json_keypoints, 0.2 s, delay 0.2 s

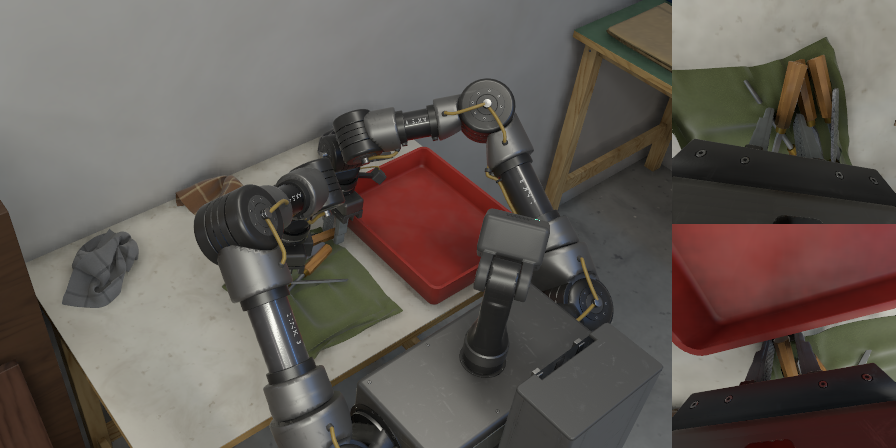R 560 -123 16, 0 8 -100, -100 6 0, 30. L 504 51 31, 7 13 -99, 90 -43 0, 29. Base. Camera -388 659 1212, 56 -46 -69, -61 -79 3
{"right": {"points": [560.0, -131.8, 135.2, 585.3, -124.3, 15.5, 535.4, -121.2, 15.6]}, "left": {"points": [495.5, 35.2, 149.6, 525.6, 41.0, 31.0, 481.5, 61.7, 30.9]}, "base": [0.0, 0.0, 0.000]}

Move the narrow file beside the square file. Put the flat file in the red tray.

{"right": {"points": [560.0, -131.8, 135.0, 575.3, -123.7, 15.4, 545.7, -121.9, 15.4]}, "left": {"points": [495.0, 35.5, 149.4, 517.5, 44.7, 30.9, 488.8, 58.2, 30.7]}, "base": [-0.2, 0.0, 0.000]}
